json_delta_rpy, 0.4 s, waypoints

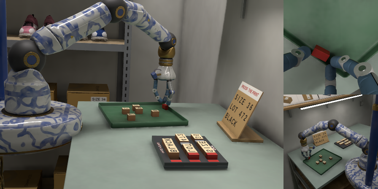R 566 317 42, -1 0 -100, -31 95 0, 24, tips 0 -43 147, 7 4 147, -8 4 147. Base. Camera 259 -1115 372, 14 97 -21, 99 -14 5

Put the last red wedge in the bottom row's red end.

{"arm": {"position": {"x": -2.1, "y": 4.5, "z": -5.3}, "rotation": {"roll": 0.0, "pitch": 0.0, "yaw": -0.2}, "thumb": {"thumb_x": 0.0, "thumb_y": 0.0, "thumb_z": -0.1}, "index": {"index_x": 0.1, "index_y": 0.6, "index_z": 0.1}, "middle": {"middle_x": 0.6, "middle_y": -0.4, "middle_z": -0.2}}, "base": {"forward": -0.1, "left": 0.1, "turn_left": 0.0}}
